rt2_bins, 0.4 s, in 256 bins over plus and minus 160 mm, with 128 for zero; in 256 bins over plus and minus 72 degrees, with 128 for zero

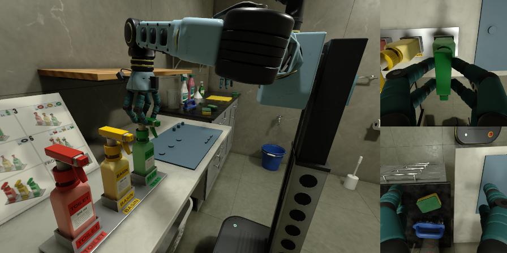R 346 -349 254, 0 0 -100, 0 100 0, 112, tips 19 -66 131, 19 66 131, -19 66 131, -19 -66 131. L 399 407 221, 2 1 -100, -1 -100 -1, 16, tips 19 16 130, 19 -17 131, -19 -16 130, -19 16 130. Base. Camera 70 795 376, 39 -86 -34, -90 -43 4

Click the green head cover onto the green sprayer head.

0 129 129 128 128 128 128 0 128 128 128 128 128 128 128 128 128 128 128 128 129 129 139 128 128 128 252 128 128 128 128 128 128 128 128 128 128 128 128 128 128 128
